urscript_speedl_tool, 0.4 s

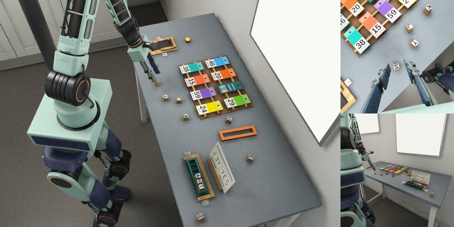R -73 1123 1014, 38 92 -10, -24 -1 -97, 42. Base. Camera 1199, 0 82 58, 100 0 0

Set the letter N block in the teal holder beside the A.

speedl(in_tool([-0.017, -0.008, 0.029, 0.00, 0.00, 0.00]), a=5)
rq_move(177)
set_base([0.000, 0.000, 0.000])
